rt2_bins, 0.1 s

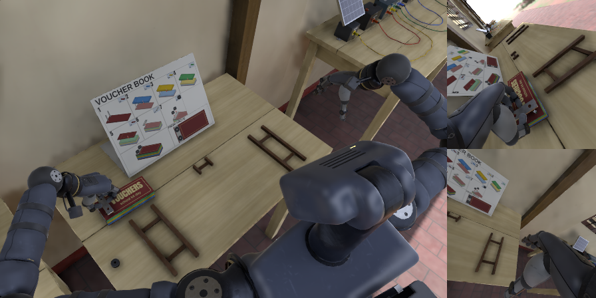R 400 -350 312, 0 0 -100, 100 0 0, 96, tips 15 -12 123, 21 106 124, 4 106 125, -13 107 122, -28 104 102. L 503 328 60, -2 1 -100, -23 97 2, 7, tips 18 -31 107, 18 -61 108, 6 -45 63, -10 -42 56, -22 -42 51. Base. Camera -34 313 928, 52 -37 -77, -47 -88 10

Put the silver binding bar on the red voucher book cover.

0 128 128 128 128 128 128 0 128 128 128 128 128 128 128 128 128 128 128 128 128 128 128 128 130 127 128 132 128 255 128 128 128 128 128 128 128 128 128 128 128 128 128 128 128 128 128 128
